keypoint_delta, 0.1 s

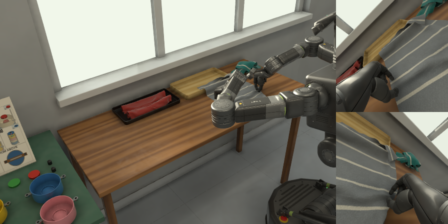R 456 922 1587, 0 100 0, -23 0 97, 1, tips 16 34 122, 17 57 123, 7 43 70, -10 40 63, -21 39 57. L 246 921 1459, 0 100 1, 52 1 -85, 13, tips 15 -27 124, 15 -66 125, 6 -44 74, -10 -40 66, -21 -39 59. Base. Camera 937, -3 55 83, 100 6 0

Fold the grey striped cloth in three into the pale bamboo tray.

R500501500502500496499500505t500497501i499503501m500500498r500500497l500500498 L500501500497501506504501495t501493499i501506499m500500498r500499498l500500498 B500500500
